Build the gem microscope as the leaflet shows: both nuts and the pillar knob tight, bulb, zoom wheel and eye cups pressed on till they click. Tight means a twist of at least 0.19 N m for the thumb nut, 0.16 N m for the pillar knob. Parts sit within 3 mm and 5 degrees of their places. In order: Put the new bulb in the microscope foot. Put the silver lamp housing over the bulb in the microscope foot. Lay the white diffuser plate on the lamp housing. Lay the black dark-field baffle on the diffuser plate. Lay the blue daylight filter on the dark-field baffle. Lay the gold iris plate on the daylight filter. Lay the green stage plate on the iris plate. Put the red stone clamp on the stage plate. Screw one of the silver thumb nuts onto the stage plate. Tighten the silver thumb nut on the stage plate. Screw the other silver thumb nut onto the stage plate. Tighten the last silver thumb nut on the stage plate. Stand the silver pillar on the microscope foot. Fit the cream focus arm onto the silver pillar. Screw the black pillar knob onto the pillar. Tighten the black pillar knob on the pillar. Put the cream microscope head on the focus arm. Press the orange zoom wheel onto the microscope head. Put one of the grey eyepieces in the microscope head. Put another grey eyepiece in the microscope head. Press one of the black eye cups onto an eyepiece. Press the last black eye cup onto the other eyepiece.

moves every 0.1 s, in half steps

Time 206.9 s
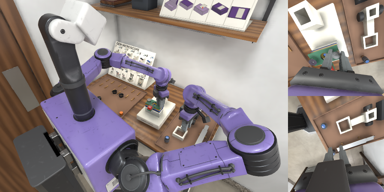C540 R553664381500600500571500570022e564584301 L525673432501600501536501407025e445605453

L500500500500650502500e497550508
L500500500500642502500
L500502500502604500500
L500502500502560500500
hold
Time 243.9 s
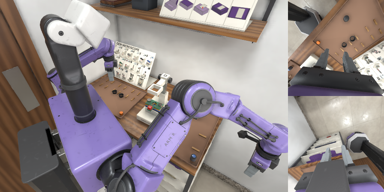C540 R608664327500600500432500427036e533571330 L448650472502600500497500600046e374632445

L390600528500414504500e432540407
L392602528500416502500e441542406
L396604527500418502500e456550408
L400604527500422502500e471558415
L412608524500430502500e484560423
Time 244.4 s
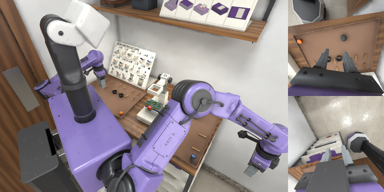C540 R608664327500600500432500427036e533571330 L425671478500600500438500578046e363641427

L428608518500442502500e487546433
L451596511500460502500e493534451
L472576505e499524468
L488550503e500514484
L496530500e497504490
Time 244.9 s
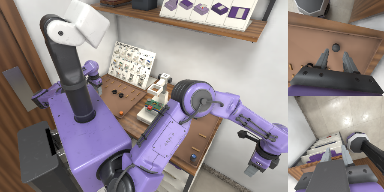C540 R608664327500600500432500427036e533571331 L415688480500600499419500559046e362648418

L498516500e498498496
hold
hold
hold
hold
L502514500502498498500e495496494
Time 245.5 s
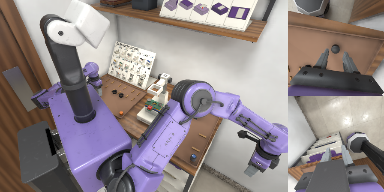C540 R608664327500600500432500427036e533571331 L415691480499600500419500559046e361648417

L504530498e493490495
L504544498e491486495
L502550498e492482499
L500544498e492484501
L500536500e492484501
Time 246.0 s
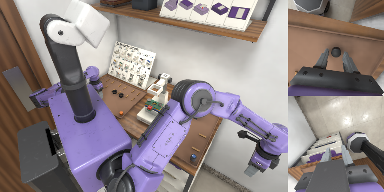C540 R608664327500600500432500427036e533571331 L415699480500600500419500558046e360645417

L500526500e494486503
L500516500e494484503
Le496488502
L500504500
hold
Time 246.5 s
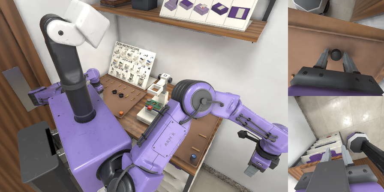C540 R608664327500600500432500427036e533571331 L415702480500600500419500558046e359643417

hold
hold
L500500498500500500478
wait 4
L500500500500500500491
L500494500
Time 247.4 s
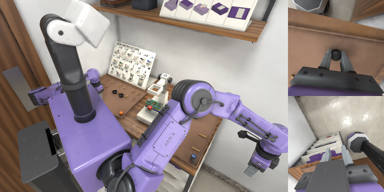C540 R608664327500600500432500427036e533571331 L415702480500600500419500558030e359643417

L500486500
L500472500
L500456500
L500450500
L500452500
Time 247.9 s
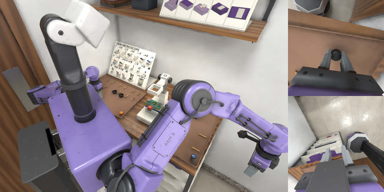C540 R608664327500600500432500427036e533571331 L415697480500600501419500558030e358640418

L500462500
L500472500
L500482500
Le500504500
hold
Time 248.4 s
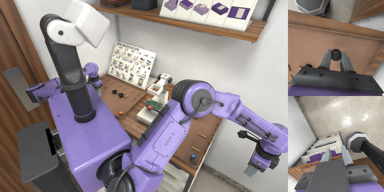C540 R608664327500600500432500427036e533571331 L415691480500600500419500558030e358638418

hold
hold
L500500500
hold
L506490499500498500500
L520474496500496500500
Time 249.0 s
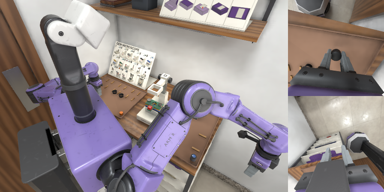C540 R608664327500600500432500427036e533571330 L415691480500600500418500558030e358639418

L543456491500490500500
L575442488500482500500
L601436483500476500500
L618432479500472500500
L624432478498472500500
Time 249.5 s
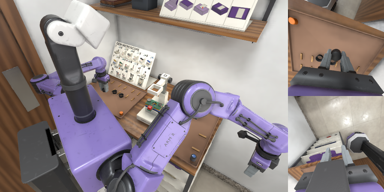C540 R608664327500600500432500427036e533571331 L432679478500600501411499546030e361631429

L626432476498472498500
L626432476498470498500
L626432476500470498500
L626432478500470500500
L626432478500470500500
